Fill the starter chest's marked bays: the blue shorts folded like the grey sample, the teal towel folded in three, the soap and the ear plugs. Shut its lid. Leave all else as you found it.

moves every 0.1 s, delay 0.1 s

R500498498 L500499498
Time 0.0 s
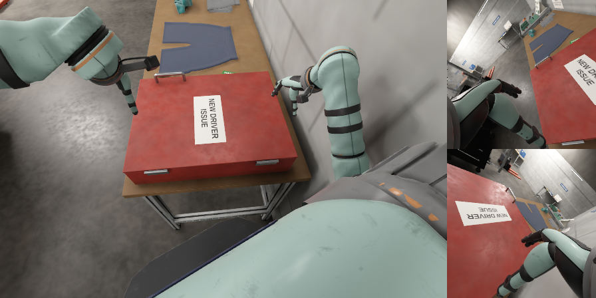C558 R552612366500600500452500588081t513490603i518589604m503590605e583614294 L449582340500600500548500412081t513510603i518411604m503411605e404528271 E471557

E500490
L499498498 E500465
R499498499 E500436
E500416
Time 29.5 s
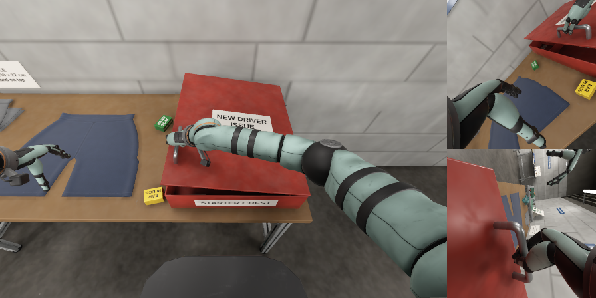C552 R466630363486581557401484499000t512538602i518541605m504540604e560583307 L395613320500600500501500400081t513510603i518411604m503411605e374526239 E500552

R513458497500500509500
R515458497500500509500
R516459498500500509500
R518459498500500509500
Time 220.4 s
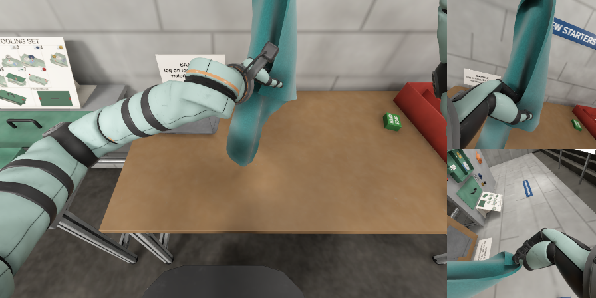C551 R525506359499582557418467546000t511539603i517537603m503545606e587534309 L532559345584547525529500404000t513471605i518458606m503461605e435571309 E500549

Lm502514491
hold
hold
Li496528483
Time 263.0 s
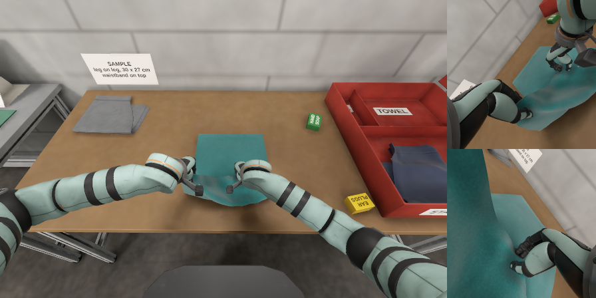C551 R519661346500600500478500598015t513527604i517553605m504555605e581613275 L480633330500600500483500401000t514470605i518457606m504463604e404591285 E500549

R501498496
hold
R501498497
R501497497
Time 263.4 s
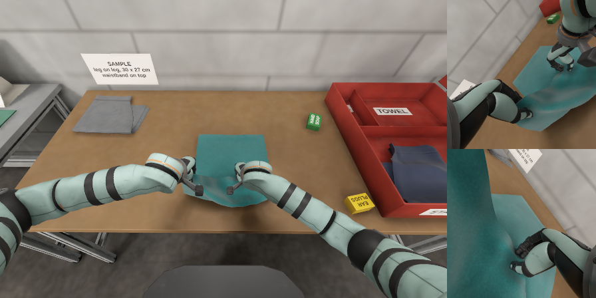C551 R519661345500600500478500598015t513527604i517553605m504555605e582614274 L480633330500600500483500401000t514470605i518457606m504463604e404591285 E500549

hold
hold
hold
R500493499
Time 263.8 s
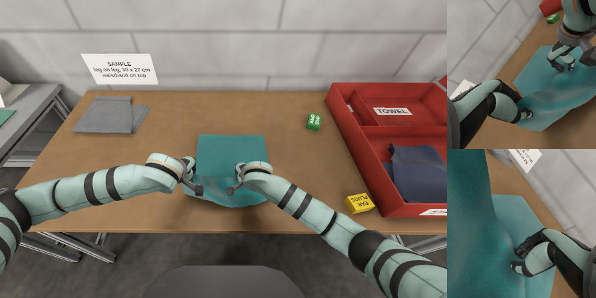C551 R519660344500600500478500598015t513526604i517553605m504555605e582614274 L480633330500600500483500401000t514470605i518457606m504463604e404591285 E500549

R501487499
R504482499
R506479500e508495504
R510480501t500494500i500505500m500504500
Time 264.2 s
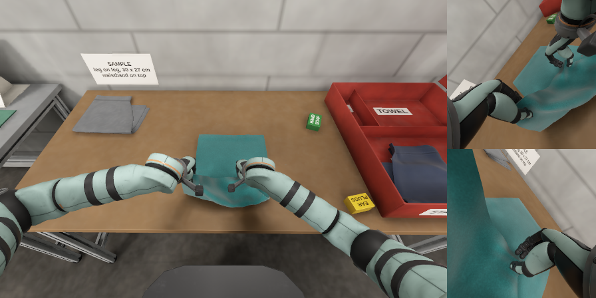C551 R521654345500600500478500598014t513526604i517553605m504554605e584613275 L480633330500600500483500401000t514470605i518457606m504463604e404591285 E500549

R512483502t500489500i500511500m500509500
R512488502t500485500i500514500m500513500
R509492502t500489500
R505495501
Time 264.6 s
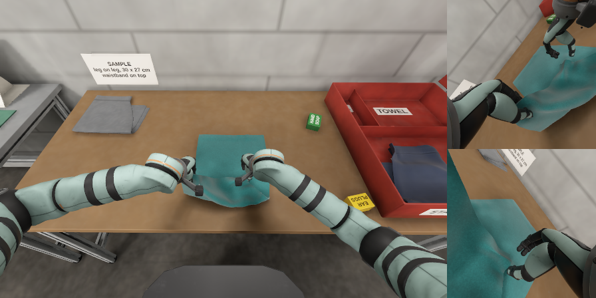C551 R525648346500600500478500598040t513513605i517565605m504566606e588611275 L480633330500600500483500401000t514470605i518457606m504463604e404591285 E500549

hold
hold
hold
R498499498500498500500
R495500498500496500500
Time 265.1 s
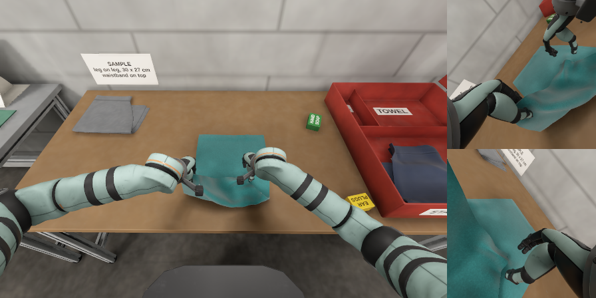C551 R525648346500600500477500597044t513511604i517567605m504568606e588611276 L480633330500600500483500401000t514470605i518457606m504463604e404591285 E500549

R493503499500495500500
R492505499500493500500
R493509498500492500500
R495511498500492500500
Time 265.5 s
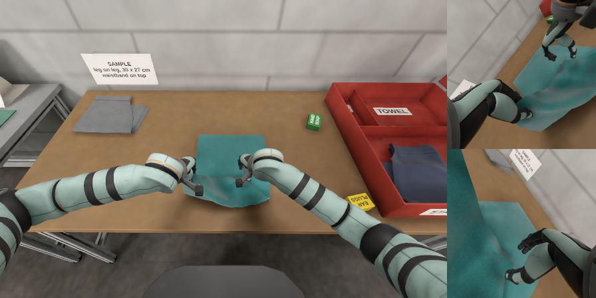C551 R522651345501600500467501595044t513511604i517567605m504568606e588610277 L480633330500600500483500401000t514470605i518457606m504463604e404591285 E500549

R497513499
R499513499501498501500
R500511499
R500509499500500500500
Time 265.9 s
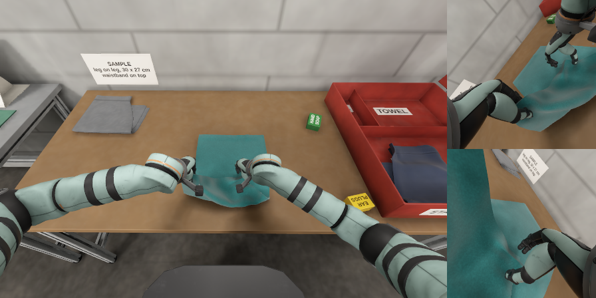C551 R521657345500600500463500593044t513511604i517567605m504568606e587611276 L480633330500600500483500401000t514470605i518457606m504463604e404591285 E500549

hold
R500500499
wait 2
R500499499t500504500i500497500m500497500
R500500499t500506500i500495500m500495500
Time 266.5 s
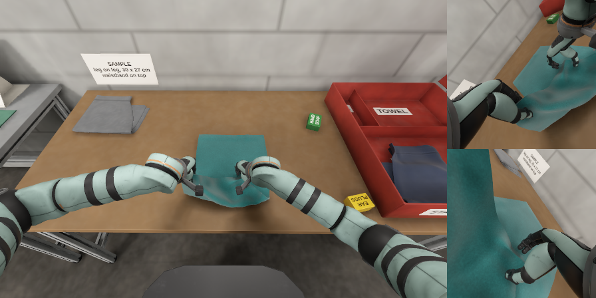C551 R521659345500600500463500593044t513511604i517567605m504568606e587611276 L480633330500600500483500401000t514470605i518457606m504463604e404591285 E500549

R500500499m500495500
Rt500505500i500495500m500495500
Rt500504500i500495500m500495500
Rt500504500i500495500m500495500
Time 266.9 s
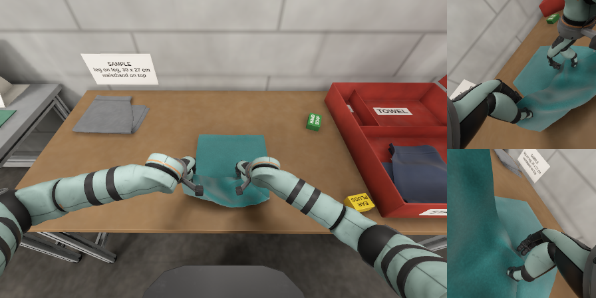C551 R521659345500600500463500593032t513517605i517561605m504562606e587611276 L480633330500600500483500401000t514470605i518457606m504463604e404591285 E500549

Rt500504500i500495500m500494500
Rt500504500i500495500m500494500
Rt500505500i500495500m500494500
Rt500505500i500495500m500494500
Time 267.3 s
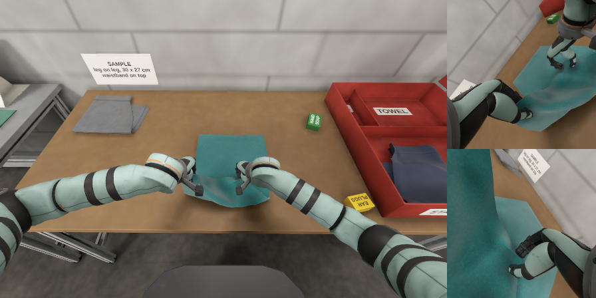C551 R521659345500600500463500593022t513521605i517556605m504556606e587611276 L480633330500600500483500401000t514470605i518457606m504463604e404591285 E500549

Rt500505500i500495500m500494500
Rt500505500i500495500m500494500
Rt500505500i500494500m500494500
Rt500505500i500494500m500494500
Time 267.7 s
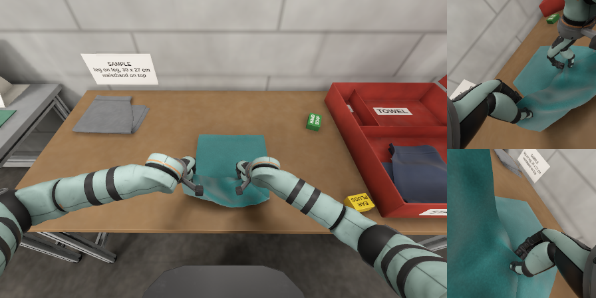C551 R521659345500600500463500593010t513527605i517550606m504549606e587611276 L480633330500600500483500401000t514470605i518457606m504463604e404591285 E500549

Rt500506500i500494500m500494500
Rt500506499i500493499m500493499
Rt500508499i500492498m500493499
Rt501512496i500491497m500495497
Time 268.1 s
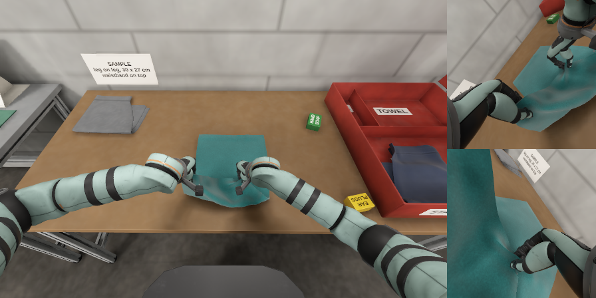C551 R521659345500600500463500593003t513528606i518545606m504543607e587611276 L480633330500600500483500401000t514470605i518457606m504463604e404591285 E500549

Rt503528488i498482492m501490494
Rt505541477i497473485m501485490
Rt506543473i496471482m501483489
Ri496472483
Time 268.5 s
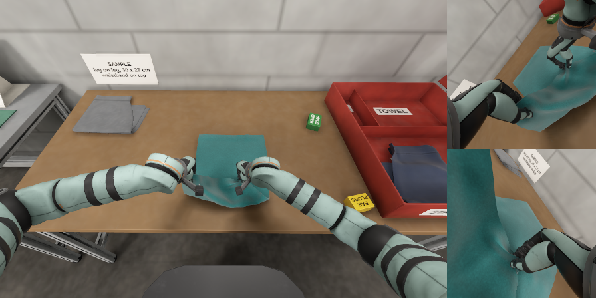C551 R521659345500600500463500593000t513530605i518542606m505543607e587611276 L480633330500600500483500401000t514470605i518457606m504463604e404591285 E500549

hold
hold
R501495498m502485491 L501498499
R502491497 L501497498
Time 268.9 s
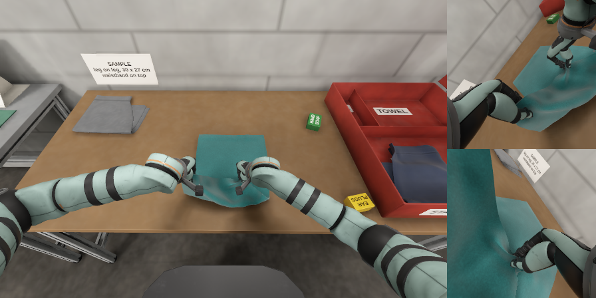C551 R521659345500600500463500593000t513530605i518542606m503541606e587611276 L480633330500600500483500401000t514470605i518457606m504463604e404591285 E500549

R502488496 L501497498
R503485495 L501496498
R504483495 L501496498
R505482494 L501496498
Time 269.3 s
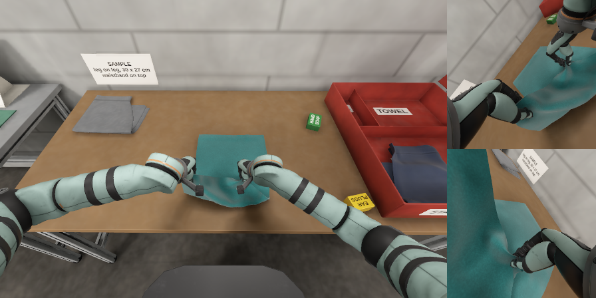C551 R522654344500600500463500593000t513530605i518542606m503541606e589611275 L480632329500600500483500401000t514470605i518457606m504463604e404591285 E500549

R506483493500501500500 L501496498
R507485492500502500500e509497499 L502496498
R508485491500502500500 L502496498
R510485491500502500500 L501496498
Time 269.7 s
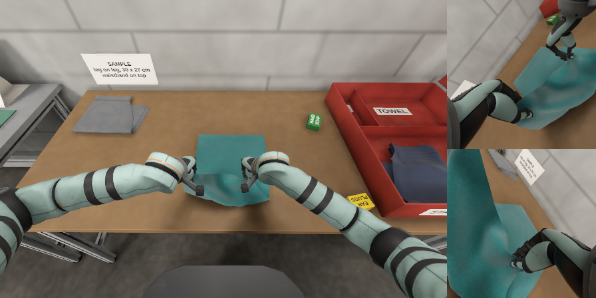C551 R525647341500600500465500594000t513530605i518542606m503541606e593610274 L481631329500600500483500401000t514470605i518457606m504463604e404590285 E500549

R510486491500503500500 L501496497
R511487490500503500500 L501496497
R512487489500502500500 L501496498
R512487490500502500500 L501496498
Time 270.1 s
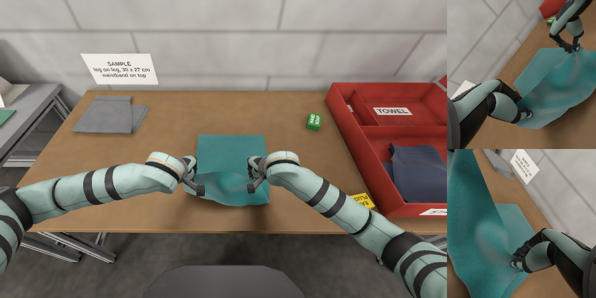C551 R530641337500600500469500595000t513530605i518542606m503541606e598609271 L481630328500600500483500401000t514470605i518457606m504463604e405590286 E500549

R512488490499503499500 L502496498
R511488490499503500500 L502496498
R512487491500503500500 L501496498
R512487491 L501496498
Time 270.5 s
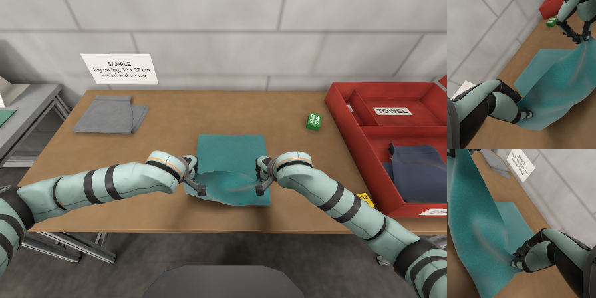C551 R535636333500600500472500596000t513530605i518542606m503541606e602609268 L482629328500600500483500401000t514470605i518457606m504463604e405590286 E500549

R512487491500502499500 L501496498
R511488491500503500500 L501496498
R510489492500503500500
R509491493 L500497498
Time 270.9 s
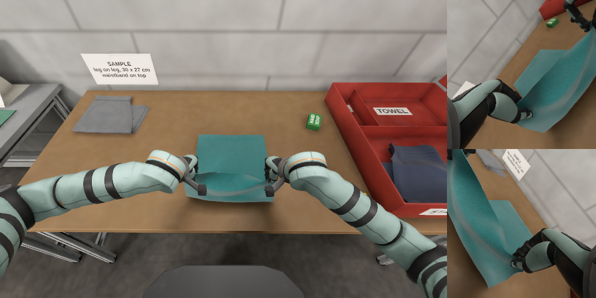C551 R540631330500600500476500597000t513530605i518542606m503541606e605608265 L482627328500600500483500401000t514470605i518457606m504463604e405590287 E500549

R507493495500501500500 L500497498
R505495496500501500500
L500498499
R501498499
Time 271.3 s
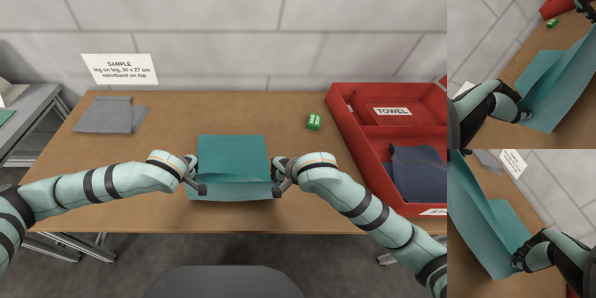C551 R543629328500600500478500597000t513530605i518542606m503541606e607607264 L482627327500600500483500401000t514470605i518457606m504463604e405590287 E500549

hold
hold
hold
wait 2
R500501496 L499502497
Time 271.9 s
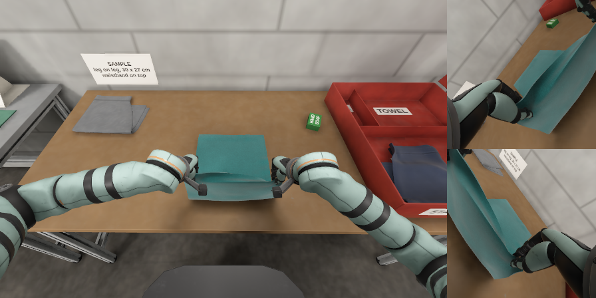C551 R543629328500600500478500597000t513530605i518542606m503541606e607607264 L482627327500600500483500401000t514470605i518457606m504463604e405590287 E500549

R501505494 L499505494
R502508493 L499508492
R502510493 L499511492
R501512495 L499513496499500500500
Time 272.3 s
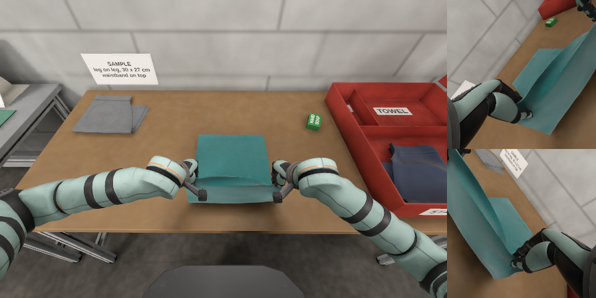C551 R544633326500600500478500598000t513530605i518542606m503541606e608608261 L482631325500600500483500401000t514470605i518457606m504463604e405592285 E500549

R501512498 L499514500e500501499
R502512503 L499513505498500500500
R502513508 L498513510497500500500
R501512510 L498512512497500500500
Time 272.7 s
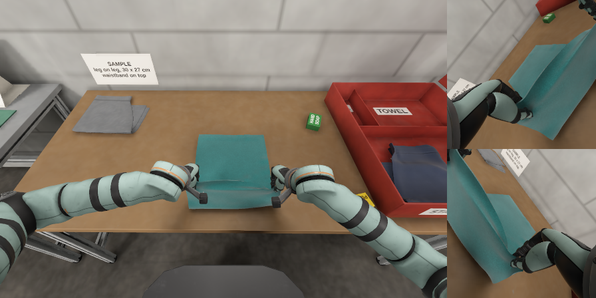C551 R544639327500600500478500598000t513530605i518542606m503541606e608609260 L482637327500600497483497401000t514470605i518457606m504463604e406593285 E500549

R501511510 L499512512497500500500
R501511510 L499512511496500500500
R501511510 L499512511496500500500
R501511511 L499511512496500500500
